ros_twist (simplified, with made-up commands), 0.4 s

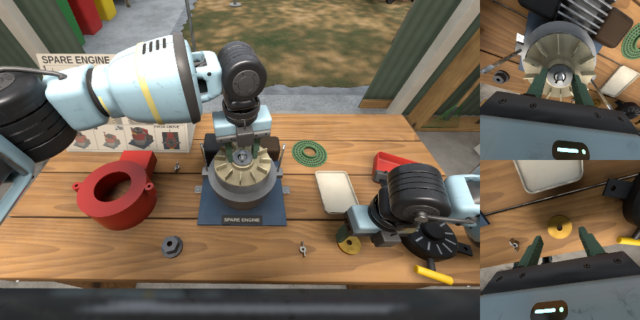R 336 -274 54, 0 -1 -100, 0 -100 1, 70. L 493 -5 165, 0 -2 -100, 18 -98 2, 48. Base. Head 0 52. Camera 178 0 545, 62 0 -79, 0 -100 0

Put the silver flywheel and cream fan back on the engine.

right_twist: {linear: {x: 0.002, y: 0.002, z: -0.058}, angular: {x: 0.00, y: 0.00, z: 0.00}}
right_gripper: {position: 0.070}
left_twist: {linear: {x: 0.000, y: 0.000, z: 0.039}, angular: {x: 0.00, y: 0.00, z: 0.00}}
left_gripper: {position: 0.032}
cmd_vel: {linear: {x: 0.000, y: 0.000}, angular: {z: 0.000}}
head: {pan: 0.00, tilt: 0.00}
